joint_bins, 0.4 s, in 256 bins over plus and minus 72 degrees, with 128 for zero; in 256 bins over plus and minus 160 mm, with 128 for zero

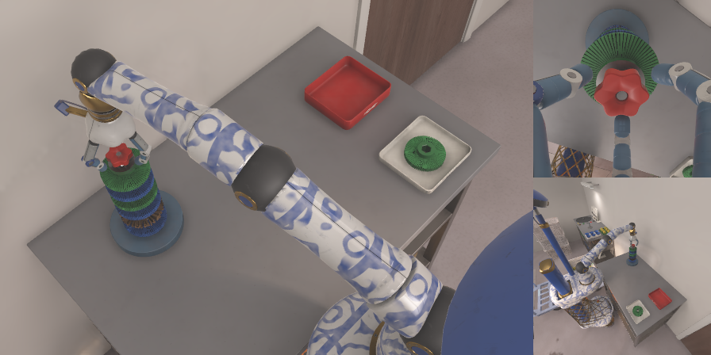R joints -13 57 -4 34 4 82 101, 705 128 288, 13 2 -99, 0 -100 -2, 63, tips 0 -39 147, 34 20 147, -34 20 146. Torso joints 592. Base. Camera 1 375 1232, 41 -36 -84, -70 -71 -3

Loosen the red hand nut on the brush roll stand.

124 128 116 130 139 127 212 113 128 128 128 128 128 128 128 128 128 128 128 128 128
